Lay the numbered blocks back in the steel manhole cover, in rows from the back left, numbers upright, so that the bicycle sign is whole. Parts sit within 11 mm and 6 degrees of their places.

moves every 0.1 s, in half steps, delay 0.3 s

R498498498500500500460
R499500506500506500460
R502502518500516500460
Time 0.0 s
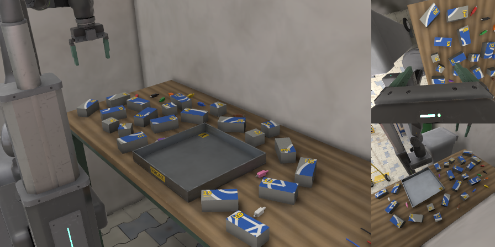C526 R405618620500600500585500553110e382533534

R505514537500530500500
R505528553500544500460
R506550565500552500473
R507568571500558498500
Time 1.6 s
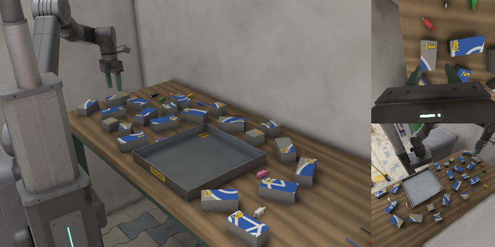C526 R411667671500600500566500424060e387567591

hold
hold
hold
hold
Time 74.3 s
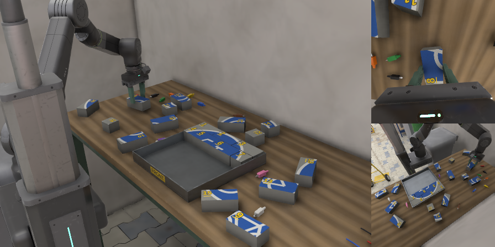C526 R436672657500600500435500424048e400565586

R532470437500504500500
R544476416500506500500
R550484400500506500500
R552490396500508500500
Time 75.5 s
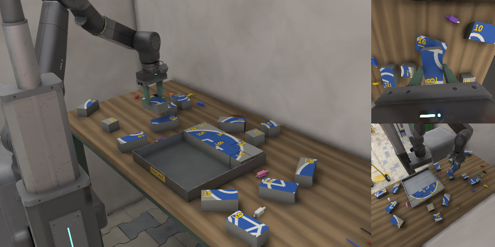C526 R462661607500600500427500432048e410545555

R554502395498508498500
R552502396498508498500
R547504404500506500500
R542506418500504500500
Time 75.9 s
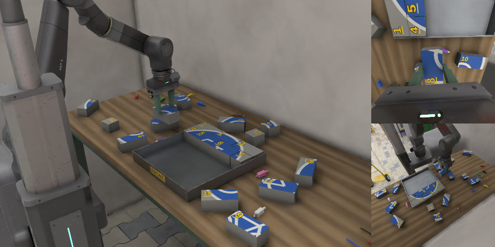C526 R474661584500600501423500436048e415543545

R532508439498504500500
R520506462
R508500483
hold
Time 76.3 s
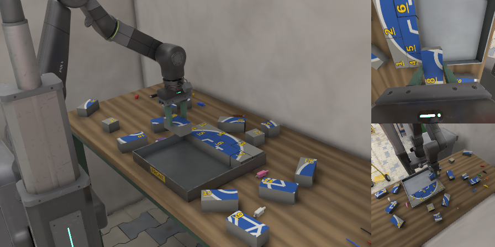C526 R485663563500600500420500439048e420543538

R498496500
hold
hold
hold
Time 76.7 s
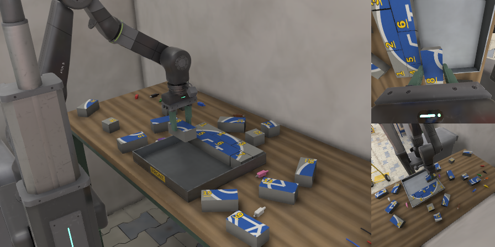C526 R486664561500600500420500440048e421543538

R498506502
R498516504
R498528504
R496538502
R496540502
R496534504
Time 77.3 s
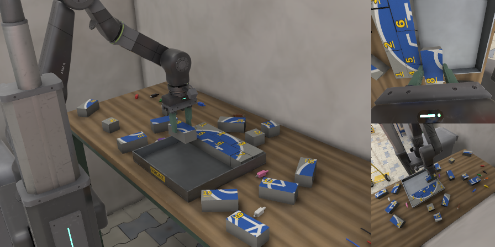C526 R487666561500600500420500440048e424544540

R496524504
R498518502500500500510
R498508500500500500505
hold
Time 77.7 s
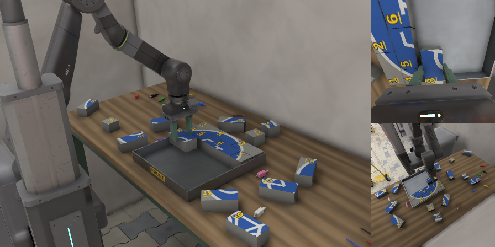C526 R486675562500600500420500440048e428548543

hold
hold
hold
R498498500502500498500
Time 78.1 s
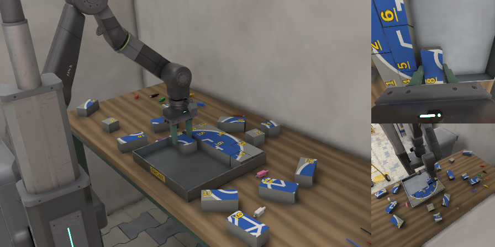C526 R486677562500600500420500440054e428548543

R498494500509500489500
R498488500516500477500
R498486500518500476500
R504488502516500479500
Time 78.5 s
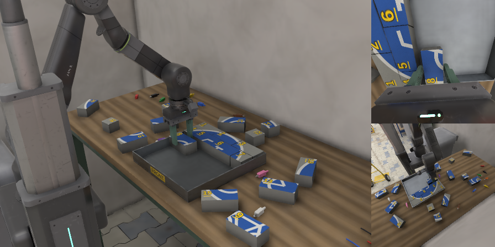C526 R486677562503600503420504440053e427547542

R513492509509500487500
R519496514
R515500511
hold
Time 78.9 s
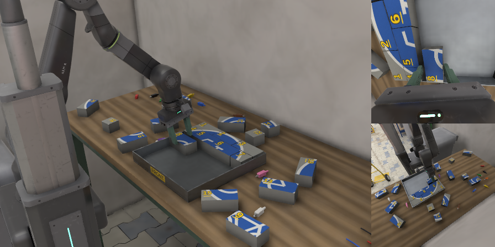C526 R487675562517598513422522441054e423544539

hold
hold
R496482500
R496466496500500500507
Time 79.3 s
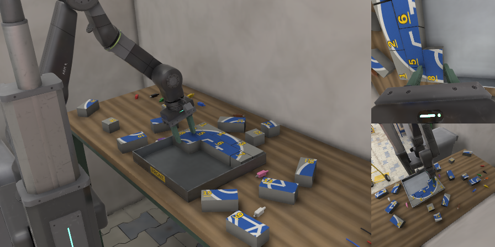C526 R490674564518597514422523441053e424545540

R500462480497500506500
R508468459493500509500
R518474433491498511500
R526478412491498513500
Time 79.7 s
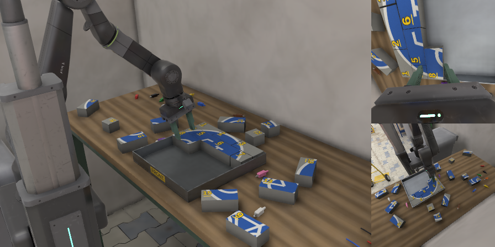C526 R490668561516598512422520441060e421542537

R532486397491498511500
R535492389489496511500
R535496387489496511500
R535500389491498511500
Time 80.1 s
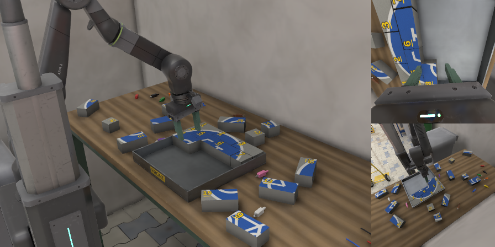C526 R495664544508599507422510439060e424542530

R535500389493498507500
R537500389496496502500
R537498389
R536498391498498500500
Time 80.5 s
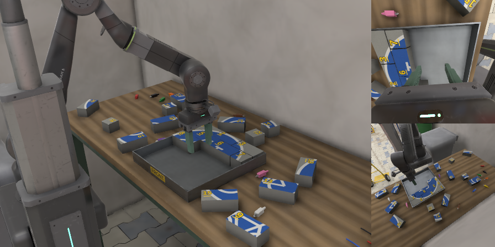C526 R504664519500600501423500437060e433545521

R536498391500496500500
R536500391
R536500391498498498500
R536500391498498498500
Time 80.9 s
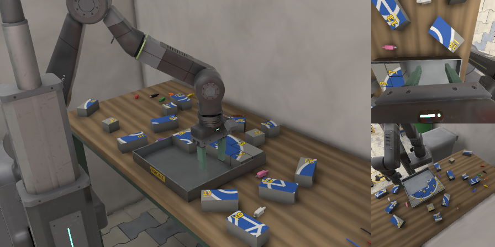C526 R512664495499600501425500434060e440549511

R538502391498496500500
R536506393
R533508403500498500500
R528508414500498498500
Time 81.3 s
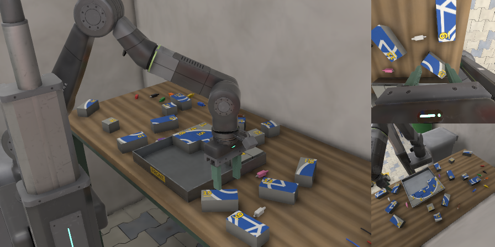C526 R522665468499600500426500432060e448556499

R520508436
R512506459
R506502482498498500500
R500500496
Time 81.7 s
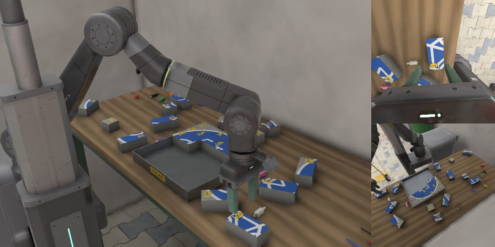C526 R528667452500600501427500432060e455564489

hold
hold
R496518502
R496540502
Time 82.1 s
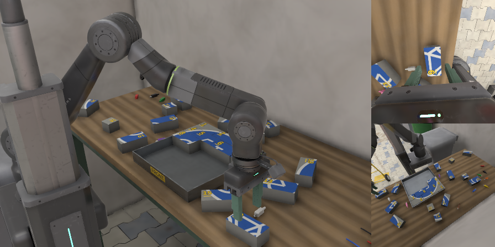C526 R529667449500600500427500431060e456565488

R498546502
R498540502500500498460
R498526502500500498460
R496512500500500500460
R498502500500500500460
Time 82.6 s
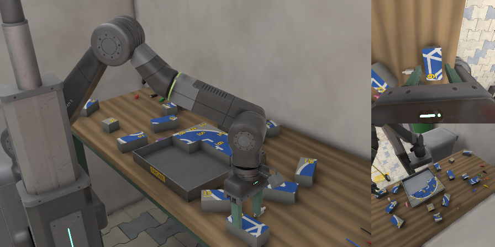C526 R529677449500600500427500431060e459569487

R498500502500500500490
R498500502500500500490
R498500502500500500490
hold
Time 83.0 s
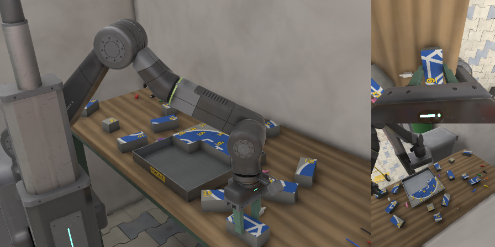C526 R528678449500600500427500431048e459569487

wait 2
R498482500
R498462500
R498440500
R496428504
R492440519500502500500
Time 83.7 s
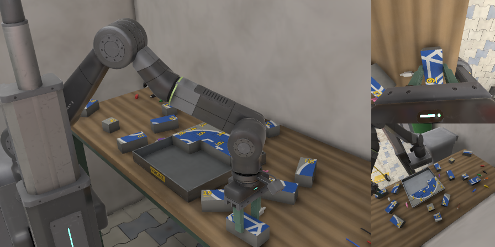C526 R529675449500600500427500431048e458568487

R486458539
R480472566500502500500
R472476590
R466484605500504500500
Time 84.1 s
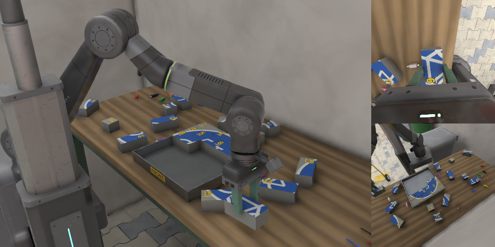C526 R527663455500600500427500432048e453562491

R465490611
R465494613500504500500
R465494613500504500500
R465496615500504500500
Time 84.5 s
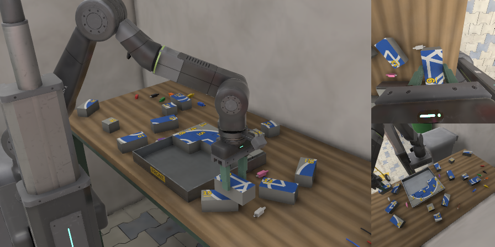C526 R520660479500600500425500434048e446554502

R465496615500504500500
R463496613500504500500
R463498613502504500500
R465500613502504500500
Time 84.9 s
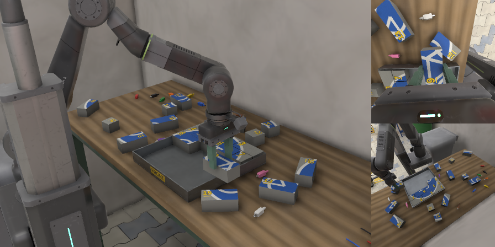C526 R514660501500600500423500436048e439548514

R465504611
R468504603500502500500
R472506590500504500500
R480506566
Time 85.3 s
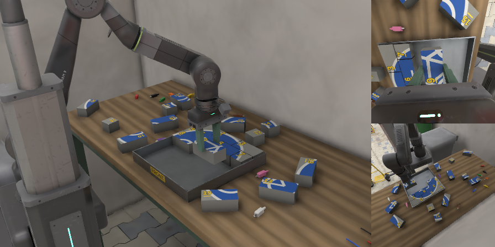C526 R507661526500600500421500438048e433546524

R486504543
R492500519
R495498506
hold
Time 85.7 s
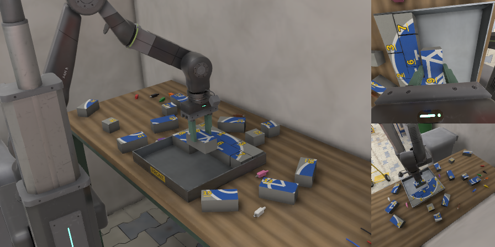C526 R502663541500600500420500440048e431546531

hold
R498504500
R498516502
R498528502
R498538502
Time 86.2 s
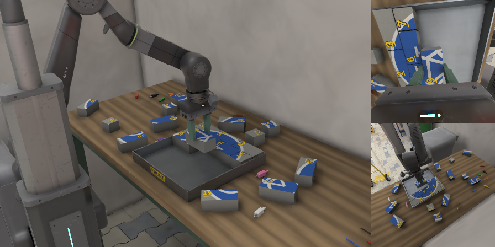C526 R502664541500600500420500440048e431546531

R496540502
R496534504
R496524504
R496516502500500500510
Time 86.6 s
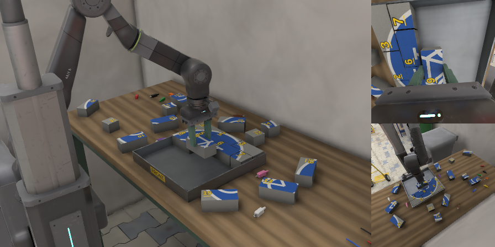C526 R502671542500600500420500440048e436549533

R498506502500500498505
hold
hold
R498500500502500498500
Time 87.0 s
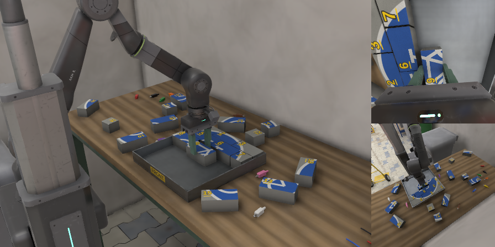C526 R501677542500600500420500440057e438551534

R496494500509500489500
R498488500516500479500
R500486500516500477500
R502490504516500479500
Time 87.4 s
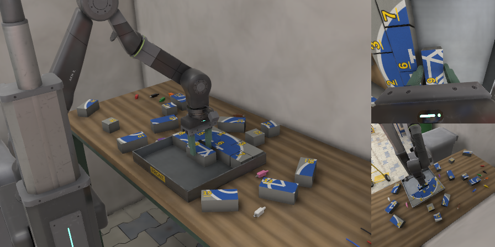C526 R502676542504600503420505440053e436550533

R509494511509500487500
R517498516
R515498513
hold
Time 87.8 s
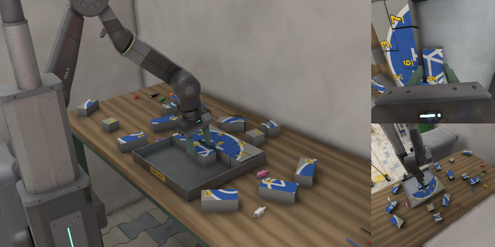C526 R502675543517598513422522441054e432546530

hold
hold
R496484500
R492468499500498500507
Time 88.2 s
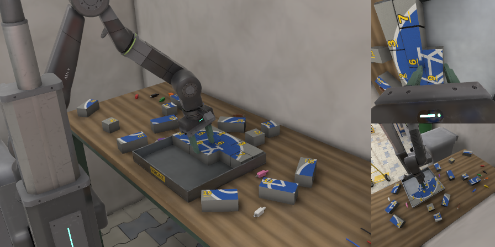C526 R505674545518597513422522441054e433547531

R475462506498488504500
R456466516493476509500
R433472528489460511500
R412478536487446511500
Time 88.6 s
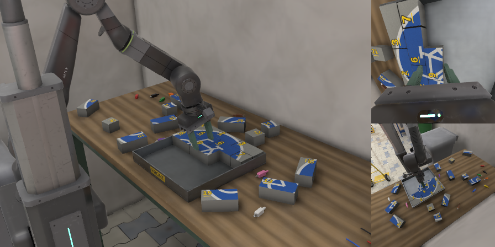C526 R503669545517598513424521438061e429545530

R398484541487438509500
R391492544487432507500
R391498546487430505500
R391502544487430505500
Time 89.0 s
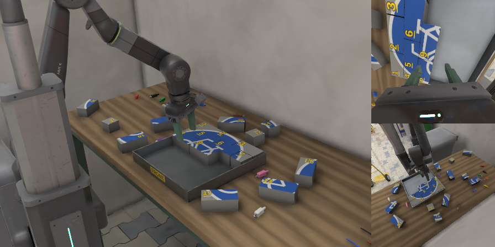C526 R485664552505600508452510413061e418540532

R391504544492430503500
R395506546496432502500
R404508543500438500500
R414510538502446500500
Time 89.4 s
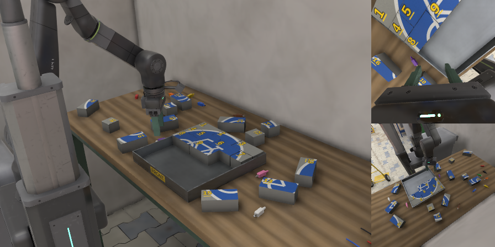C526 R462665562500600500504500400061e406537534

R437508528502460502500
R460506518502474502500
R479504508500488500500
R492500501500496500500
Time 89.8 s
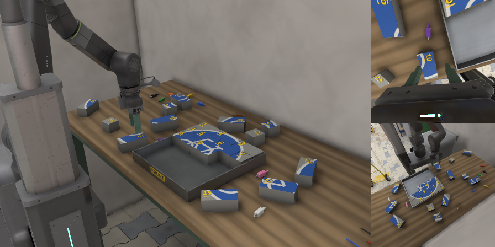C526 R443667571500600500545500411061e398535535

hold
hold
R500500500
hold
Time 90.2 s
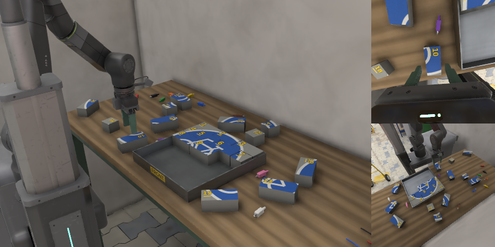C526 R441667571500600500548500413061e397535536

R498512500
R496532500
R496544500500502500500
R498544500
